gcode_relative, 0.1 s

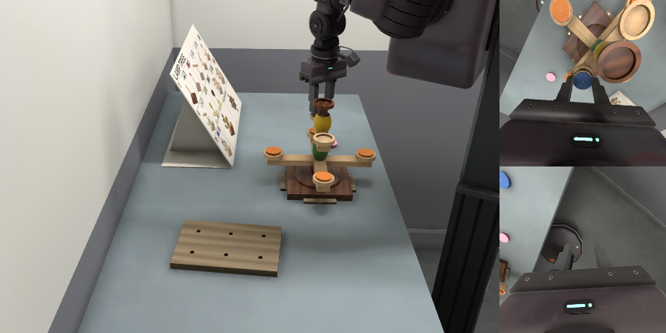R 215 -430 172, 0 0 -100, -42 -91 0, 43. L 307 0 189, 0 0 -100, 42 91 0, 36. Base. Camera -190 1173 764, 44 -74 -51, -86 -52 1

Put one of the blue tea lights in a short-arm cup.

T2 G91 G1 X0.5 Y0.2 Z-2.1 A0.0 B0.0 C0.0 S31.5
